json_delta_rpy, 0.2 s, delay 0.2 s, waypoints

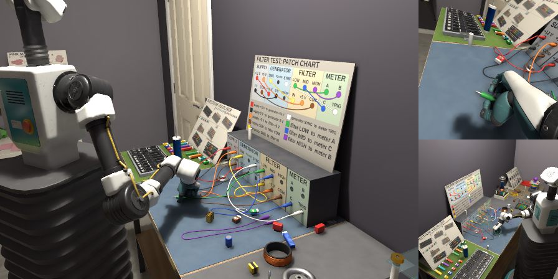R 330 -247 -5, -8 30 -95, 96 28 1, 10, tips 18 29 106, 18 65 107, 7 43 74, -10 41 66, -21 39 59. Base. Camera -617 -922 637, 83 47 -32, 48 -88 -3

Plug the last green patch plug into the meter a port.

{"arm": {"position": {"x": -0.7, "y": -0.1, "z": -3.1}, "rotation": {"roll": -0.1, "pitch": 0.1, "yaw": -0.9}, "grip": 0.02, "thumb": {"thumb_x": 0.0, "thumb_y": 4.0, "thumb_z": 1.0}, "index": {"index_x": 0.1, "index_y": -8.2, "index_z": 0.0}, "middle": {"middle_x": 0.0, "middle_y": 0.4, "middle_z": -0.5}, "ring": {"ring_x": 0.0, "ring_y": 0.0, "ring_z": -0.3}, "little": {"little_x": -0.1, "little_y": 0.3, "little_z": -0.4}}}
